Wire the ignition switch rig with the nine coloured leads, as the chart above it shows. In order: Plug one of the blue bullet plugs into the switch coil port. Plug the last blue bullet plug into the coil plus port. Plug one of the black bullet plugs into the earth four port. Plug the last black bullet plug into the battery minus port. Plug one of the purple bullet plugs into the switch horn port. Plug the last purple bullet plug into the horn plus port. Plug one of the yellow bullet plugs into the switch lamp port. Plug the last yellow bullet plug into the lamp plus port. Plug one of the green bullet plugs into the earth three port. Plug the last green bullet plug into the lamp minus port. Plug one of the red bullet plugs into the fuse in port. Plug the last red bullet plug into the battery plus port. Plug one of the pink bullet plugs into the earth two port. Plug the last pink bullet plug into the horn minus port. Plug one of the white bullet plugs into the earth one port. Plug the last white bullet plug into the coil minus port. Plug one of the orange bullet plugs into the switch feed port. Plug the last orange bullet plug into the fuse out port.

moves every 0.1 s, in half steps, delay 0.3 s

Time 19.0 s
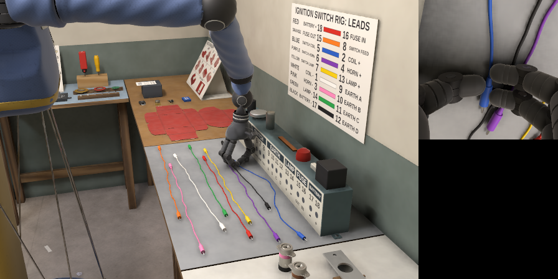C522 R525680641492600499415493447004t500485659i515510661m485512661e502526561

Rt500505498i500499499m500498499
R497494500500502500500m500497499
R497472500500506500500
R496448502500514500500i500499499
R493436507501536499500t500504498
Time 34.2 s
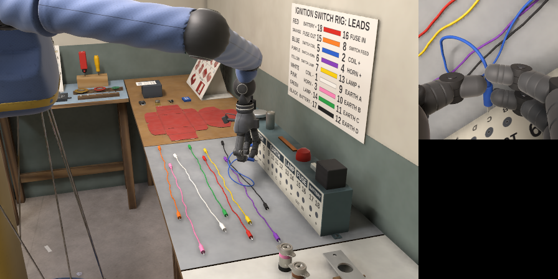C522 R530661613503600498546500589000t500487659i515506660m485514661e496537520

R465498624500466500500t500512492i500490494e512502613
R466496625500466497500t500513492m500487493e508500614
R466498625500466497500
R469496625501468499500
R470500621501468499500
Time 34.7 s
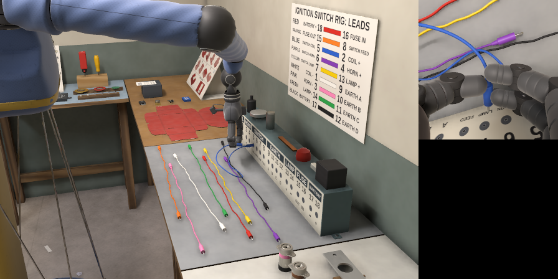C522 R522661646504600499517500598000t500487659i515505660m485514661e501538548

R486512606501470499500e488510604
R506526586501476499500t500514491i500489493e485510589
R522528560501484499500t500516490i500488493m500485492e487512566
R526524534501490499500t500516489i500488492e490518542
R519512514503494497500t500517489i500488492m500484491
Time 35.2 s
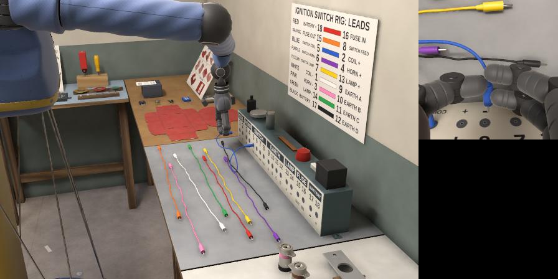C522 R516663680505600500485501599000t500487659i515505660m485514661e499539583

R506502505i500487492
Rt500517488i500487491m500483491
hold
Rt500518487i500486491m500483490
hold
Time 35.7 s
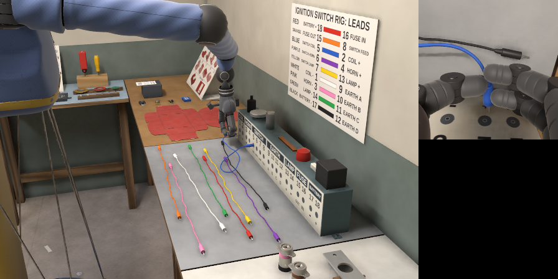C522 R520668687506600501478500598000t500488659i515504660m485514661e497541588

R499500501
hold
hold
hold
R506496500500506497500
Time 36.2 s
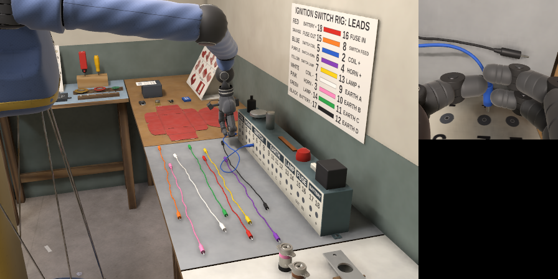C522 R520668687506600502478500598000t500488659i515503660m485514661e497541588

R511496499500508494500
R513498501501506496500
R510498504
R510496504
R512496505
R514496505
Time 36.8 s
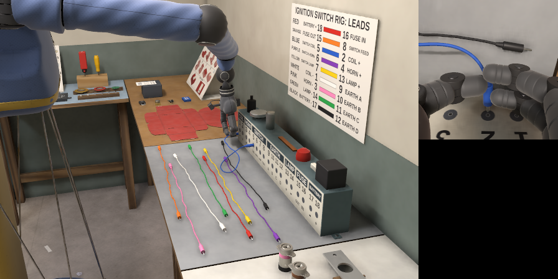C522 R523668687508600502482500598000t500488659i515503660m485514661e497542587

R517496505
R519496506
R519496506
R517496505
R509496502
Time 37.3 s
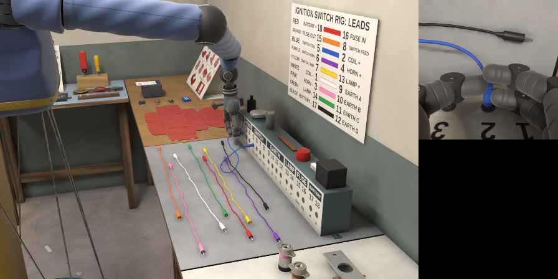C522 R526668688508600502482500598000t500487659i515503660m485513661e497542589

R503496500
R497496500
R496496499
hold
hold
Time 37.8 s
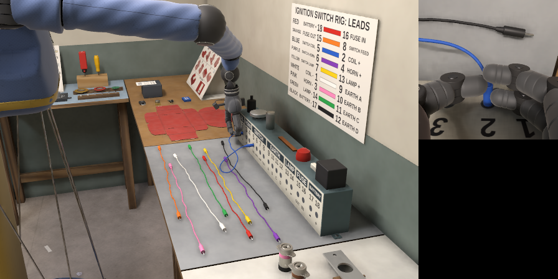C522 R527668688508600502482500598000t500487659i515503660m485514661e497542589

R497496500t500516489i500489493m500484491
R497494500t500507495i500500497m500493495
R487476499500494500500t500496498i500512500m500502498
R474458496499486501500t500492500i500516501m500506499
R456458493499464501500t500491499i500515500m500507499e508468485
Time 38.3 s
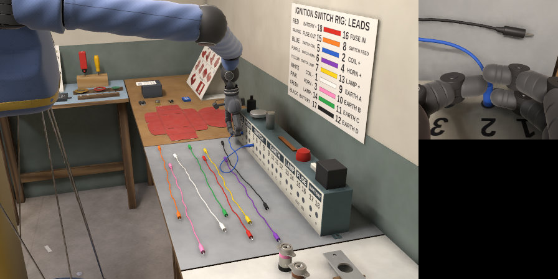C522 R527668688508600502482500598000t500487659i515503660m485514661e497542589

R443478492497442503500t500493501i500508501m500506501e506468487
R450498496497430503500t500498500m500502500e504476498
R467510500496426504500e499486510
R480514504496426504500e497484519
R488516508496426504500
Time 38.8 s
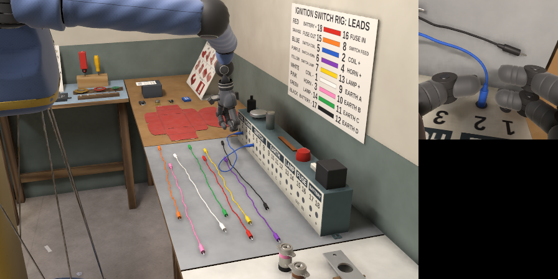C522 R519661687507600503458500591018t500479659i515520660m485520660e499535585

R491522508497426503500
R493520507497426503500
R495520506496426502500
R496520507496428502500e490486542
R498520509497432500500e490484545
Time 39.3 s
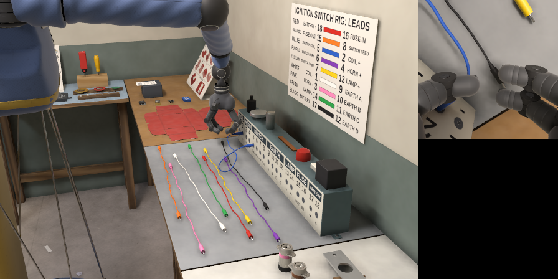C522 R514666688502600503410500544018t500479659i515520660m485520660e498530590

R496518510497440500500e490494542
R496520507496454502500e489504533
R499516504497472500500t500498501e493506523
R499502501500486500500
hold
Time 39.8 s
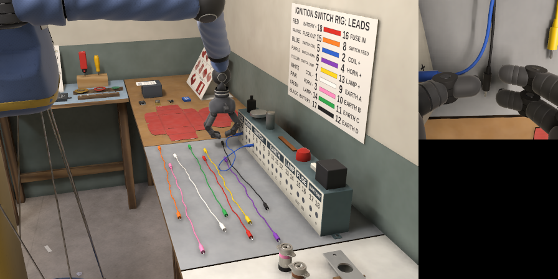C522 R513671689501600501402501482017t500480658i515520660m485520660e496525599

hold
hold
hold
hold
hold
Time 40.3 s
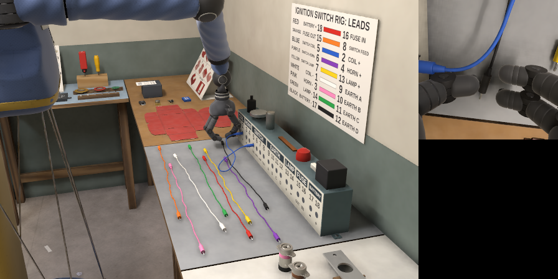C522 R513673689500600500405500469019t500479659i515520660m485520660e495525601

R496498502
hold
hold
hold
R499514501500496500500
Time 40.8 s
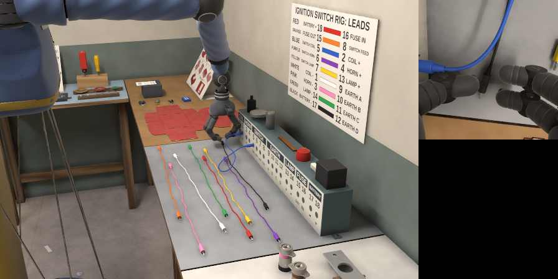C522 R513673690500600500405500469019t500479659i515520660m485520660e495525601

R499530499500490500500
R497534500
R499526501t500505500i500496500m500496500
R497516500i500495500m500495500
Rt500505500i500495500m500495500
Rt500504500i500495500m500495500
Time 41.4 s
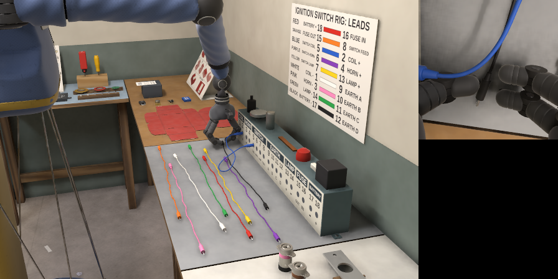C522 R513678690500600500406500465019t500479659i515520660m485520660e495529602

Rt500503500i500495500m500495500
Rt500503500i500495500m500495500
Rt500499500i500494500m500495500
Ri500494499m500500499
Ri500494499m500501499
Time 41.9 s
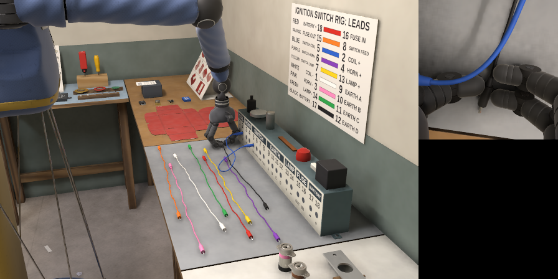C522 R513681689500600500406500465005t500485659i515513661m485513660e495530603

Ri500494499
Ri500494499
Rt500507497i500496497m500495498
Rt500511494i500493495m500491496
Rt500509496i500496496m500493497
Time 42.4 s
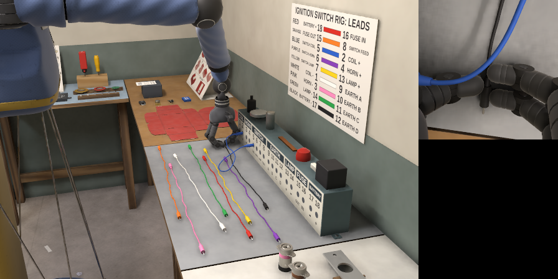C522 R513681689500600500406500465004t500483659i515507661m485513660e495530603

R497494500t500505498i500498498m500495498
R493474499i500497498
R483450493500504500500t500505497m500494497
R451438477500518500500t500506497i500496498m500493497e513462464
R421440459500530500500e518468447
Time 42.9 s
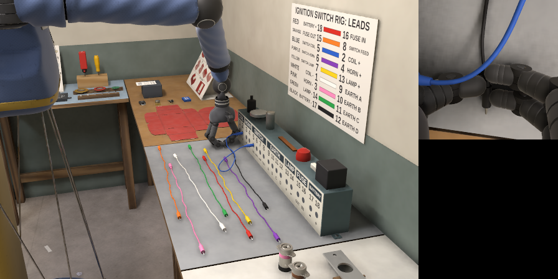C522 R513680689500600500406500465000t500486658i515505660m485512660e495530603

R414448437500540500500t500507496i500495497m500493497e521482425
R423458418501546501500m500492497e521490407
R444472397501550501500t500508496i500494497
R465486383500550503500m500491496
R479496377500550503500t500509495i500494496e511512376
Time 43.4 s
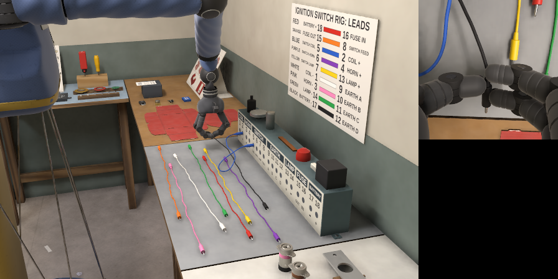C522 R499667681501600501401501484000t500486658i515506660m485512660e499521589

R487496376501550501500t500510494i500493496m500490495e504508372
R491496374501550501500e497510371
R498496375500550500500e492504367
R507500375500552500500t500511493i500492495m500489494e484508373
R518496380500552500500e478506371
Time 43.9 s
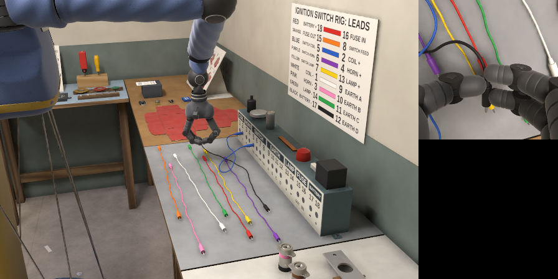C522 R491663651502600503404501529000t500486659i515505660m485512661e502521557

R531496381500552500500e473502374
R544496387501552499500t500513493i500492495m500488494e468500383
R560496396500548497500e468498394
R574494405499544499500t500514491i500491494m500487493e469498411
R589494421499536499500e476496436
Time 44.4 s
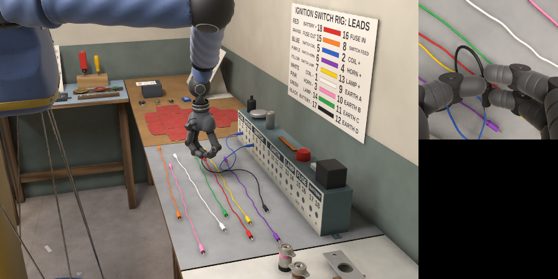C522 R495662617503600503429500570000t500486659i515504659m485512661e498522522

R602494436499530499500e483496458
R609494450499526499500t500515490i500489493m500486492e492500482
R611494459500522497500e498500496
R600510469500518497500
R582524477500518497500t500516489i500489493m500485491
